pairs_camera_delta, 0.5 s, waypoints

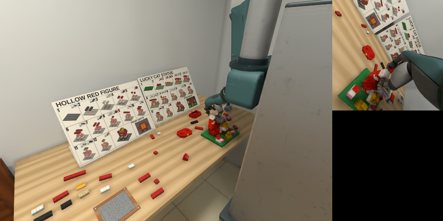R 230 24 771, 21 74 64, -71 -34 62, 17, tips 15 25 124, 15 70 126, 7 45 63. Base. Camera 533, -3 -88 -47

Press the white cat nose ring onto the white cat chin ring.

position x=+0 y=-1 z=+0 rotation rx=+0.1 ry=+0.1 rz=+0.0 grip=+9 thumb thumb_x=+0 thumb_y=-8 thumb_z=+0 index index_x=+0 index_y=+4 index_z=+0 middle middle_x=+0 middle_y=-1 middle_z=+10 | base forward=+0 left=+0 turn_left=+0.0
